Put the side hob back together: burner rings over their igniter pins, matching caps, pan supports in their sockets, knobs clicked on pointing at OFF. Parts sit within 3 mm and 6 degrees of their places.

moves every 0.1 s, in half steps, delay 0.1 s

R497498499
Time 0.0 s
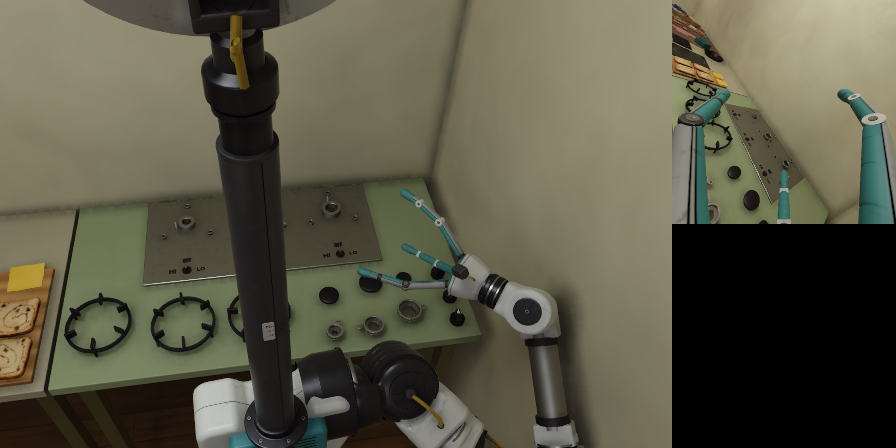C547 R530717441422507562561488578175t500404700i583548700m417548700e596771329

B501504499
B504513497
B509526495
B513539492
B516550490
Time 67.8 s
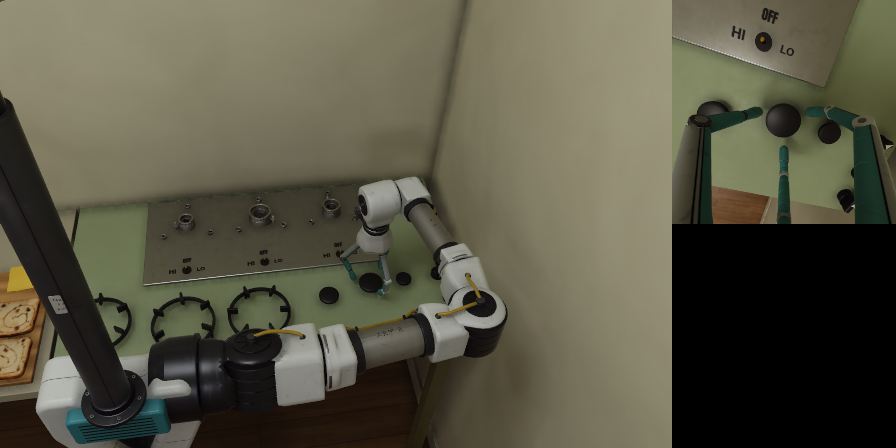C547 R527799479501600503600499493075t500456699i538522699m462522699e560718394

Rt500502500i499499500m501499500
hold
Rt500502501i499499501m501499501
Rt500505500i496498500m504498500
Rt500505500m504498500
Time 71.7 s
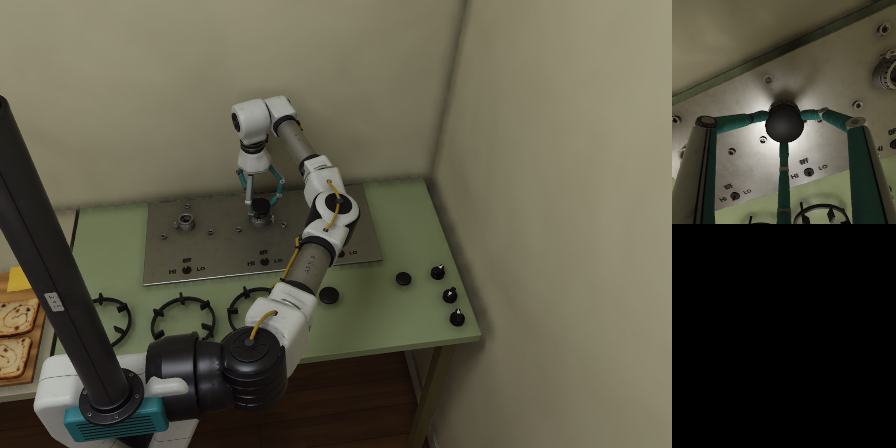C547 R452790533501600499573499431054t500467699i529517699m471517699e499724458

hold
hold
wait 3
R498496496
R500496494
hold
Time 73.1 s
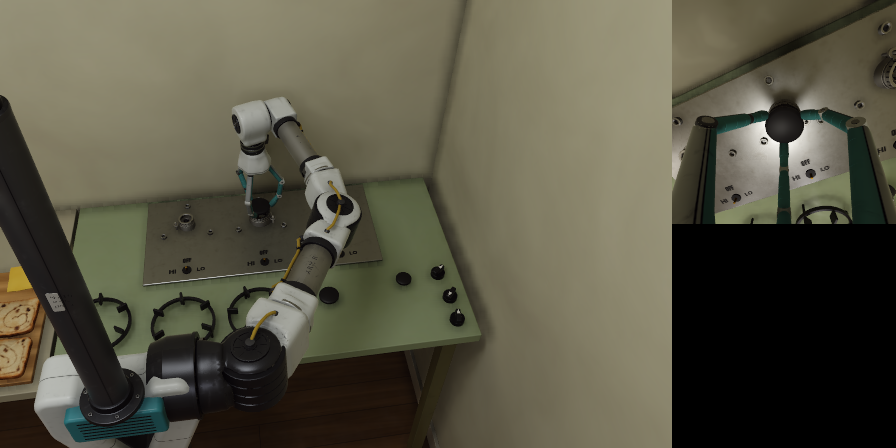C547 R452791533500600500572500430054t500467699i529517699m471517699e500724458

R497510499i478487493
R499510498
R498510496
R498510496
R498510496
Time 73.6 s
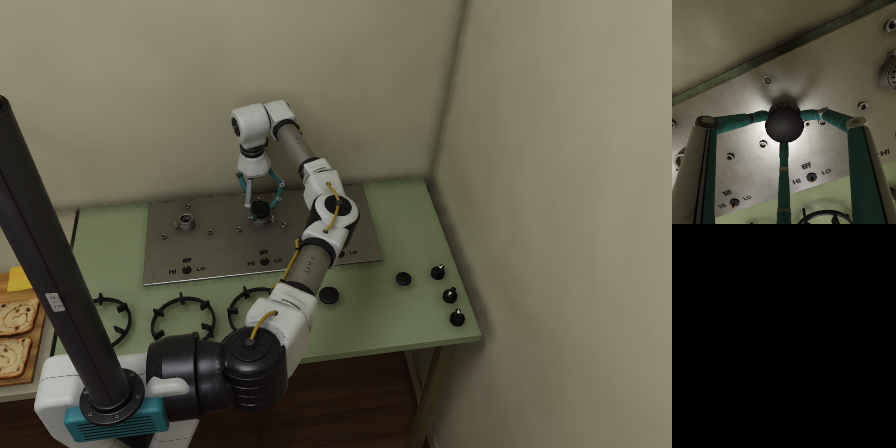C547 R452794533501600500572499430054t500467699i529517699m471517699e499725458

R499508498
hold
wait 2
R497502497t500508498i488493497m511494497
Rt500499500i500500501m500500501
Ri501500500m499500500
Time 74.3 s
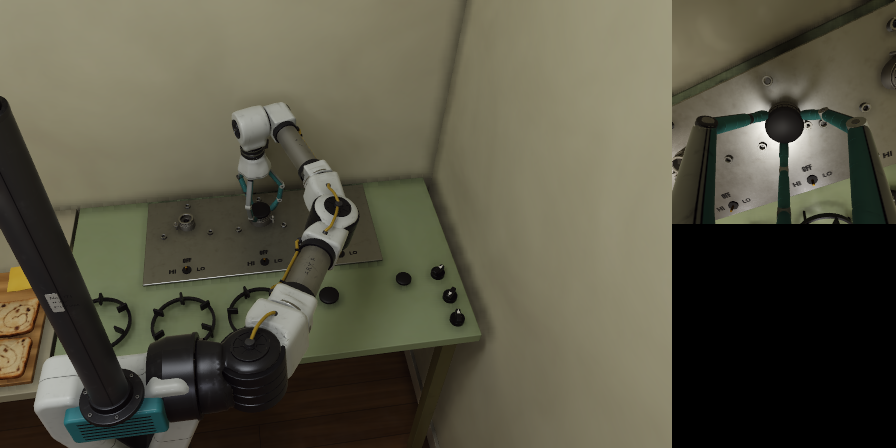C547 R452795533501600500572499430055t500467699i530517699m471517699e499726458

Rt500499500i501501500m499501500
Rt500498500i501501500m498501500
Rt500497500i501501500m498501500
Ri501501500
hold
R503484492502500499500t500497500i502501500m497502500
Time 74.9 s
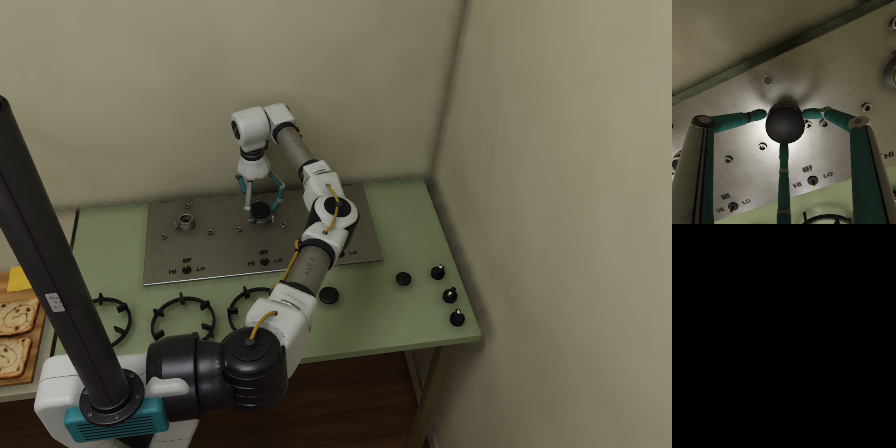C547 R452795533501600500572499430062t500463699i533519699m468518699e499726458

R508462484504502500500i502501500
R526444459509506501500t500497501
R551442423512512504500i501500500
R574454390516518507500t500502500i497498500m503498500
R589466369518520508500t500508499i490494499m510494499
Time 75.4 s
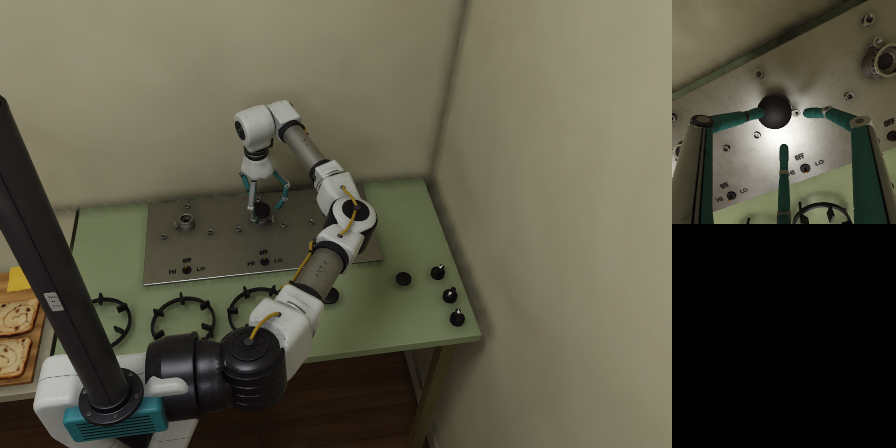C547 R457788527500600505569504428068t500459700i535520699m465520699e509724454

R592476361518522508500t500502500i497498500m503498500
R591486359520522507500i503501500m497502500
R591492359519522509500t500496501i506503501
R591496359519522509500
R591500359519522509500
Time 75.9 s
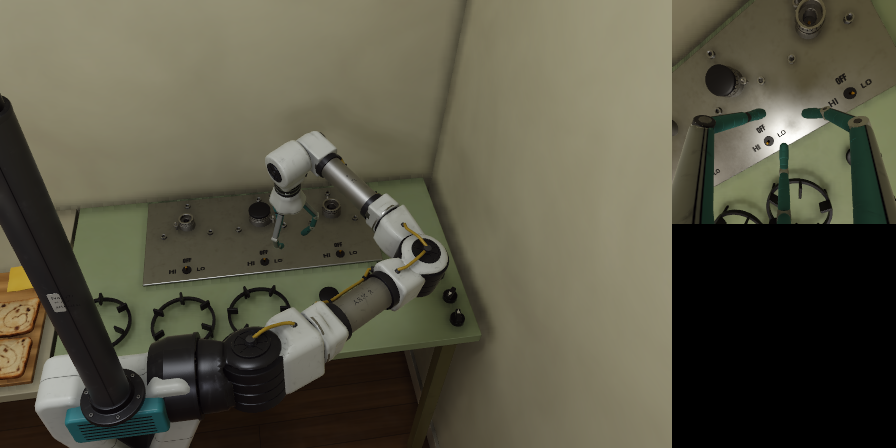C547 R476784500496598521557519420064t500461700i533519700m467519699e541724429

R589504360517522510500
R588510362517520510500
R587516365518518512500
R577522378515516511500e541430295
R561530401513514510500
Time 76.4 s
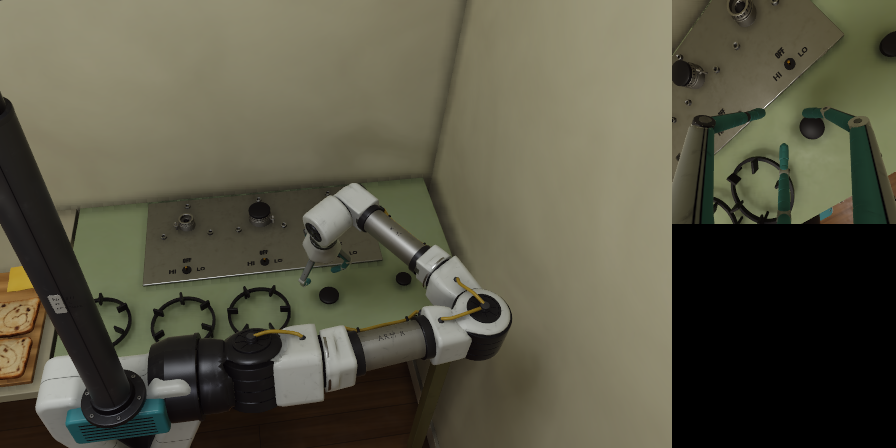C547 R495786474493593535542534416065t500461700i534519700m466520699e561715390

R540528434507510508500
R520520464504506505500
hold
hold
hold
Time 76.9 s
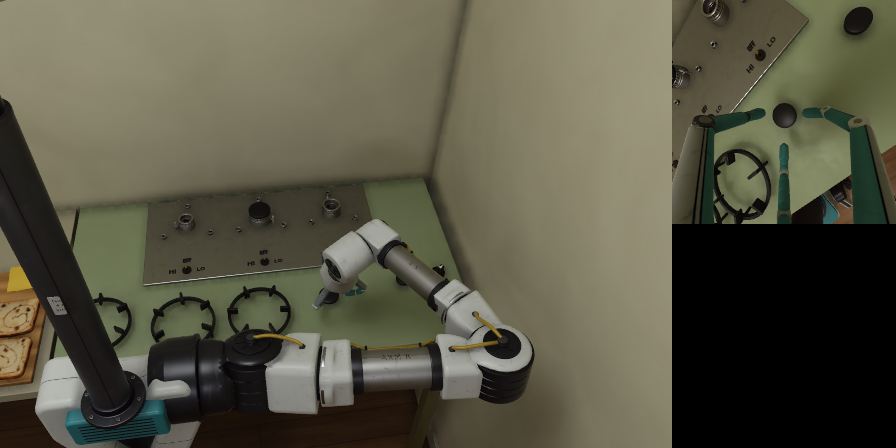C547 R502791463491591540536540416065t500461700i534519700m466520699e564707368

hold
hold
R497498499
R498500501
hold
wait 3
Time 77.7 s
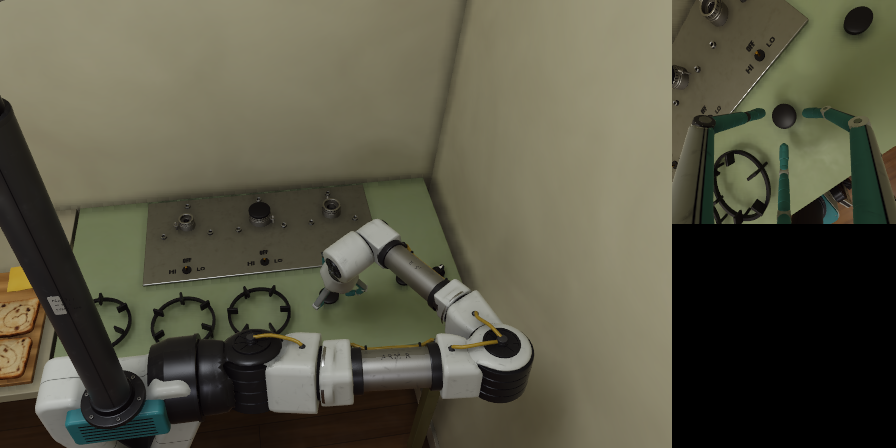C547 R502791463491591540536540416065t500461700i534519700m466520699e564707368

R495504509488500496500
R492510518474500494500
R489518531458500491500
R488524533451500490500
R487532531448500489500
R488538524452500489500
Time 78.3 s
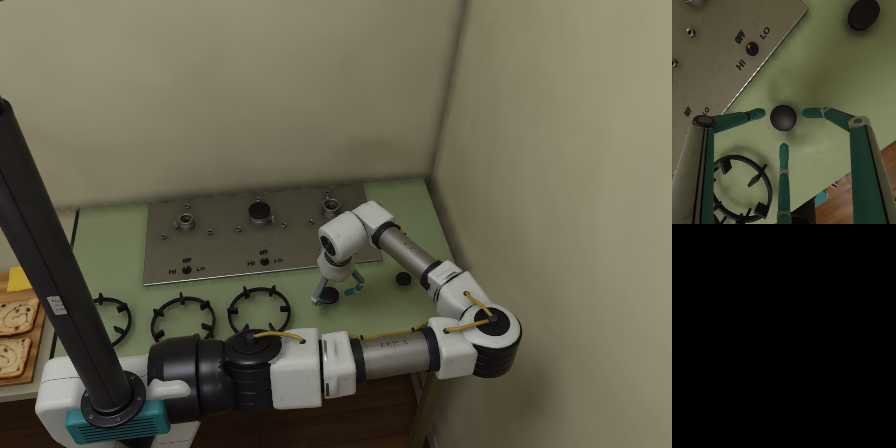C547 R501794466495597522537522410065t500461700i534519700m466520699e563713384

R491538515467500492500
R493534505t500503500i498499500m502499501
Rt500504499i495497499m504497500
R498510496t500512498i485492497m514492498
Rt500501500i499500500m501500500
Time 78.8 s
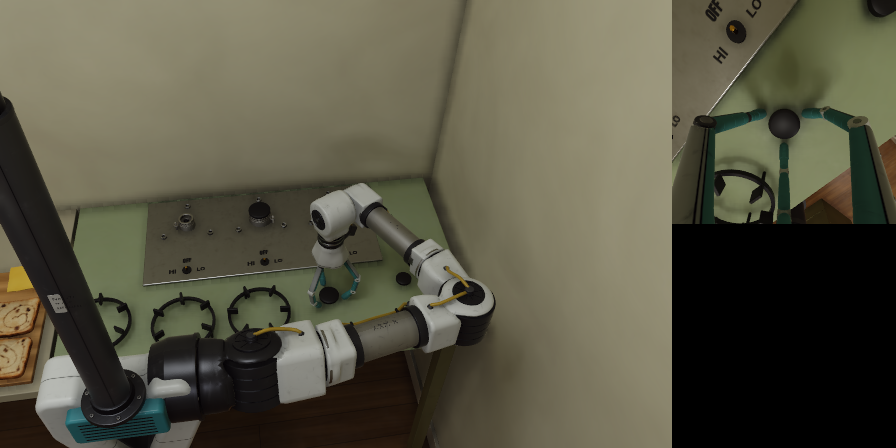C547 R500802468500600500538500407061t500463700i532518700m468518700e558721401

Rt500500501i501500501m500500501
Rt500507499i491495498m509495498
Rt500527492i467481488m533481488
Rt500499500i501501500m499500500
Rt500515497i482489495m519488495
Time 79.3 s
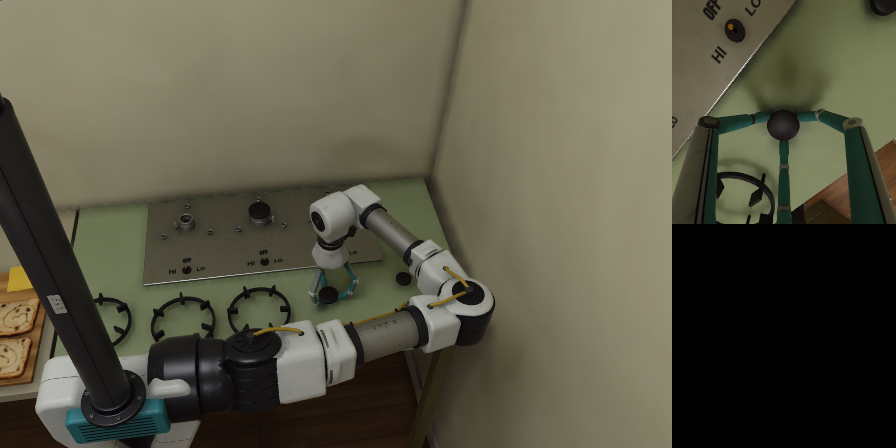C547 R500803468500600500538500407044t500471698i524514698m476514699e558721401

Rt500529491i464478485m537478485
Rt500539486i454473478m547473477
Rt500535487i458475480m543475479
Rt500531490i461476483m539476482
Rt500529491i464477484m537476484
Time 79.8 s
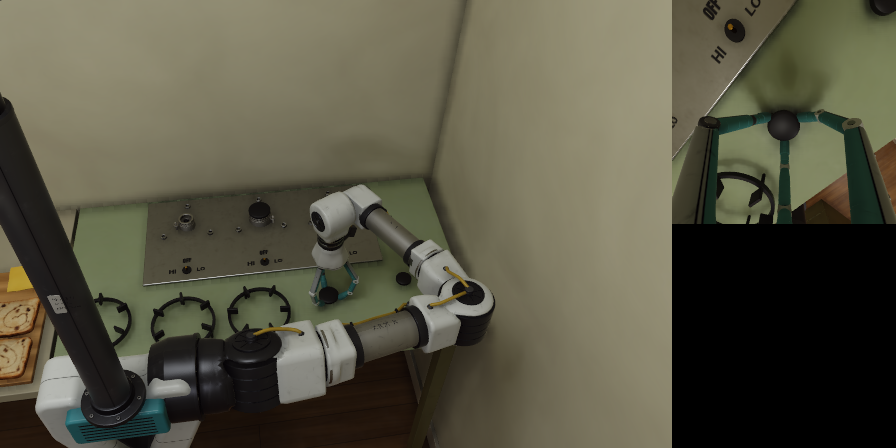C547 R500803468500600500538500407043t500472698i523515698m477515699e558721401

Rt500528492i465477485m536477485
Rt500527492m535477485
Ri466478486m535478485
R499486503500502500500t500526492i467479486m534478485
R498466512500506500500
R499448539500514500500
R499442576500524500500
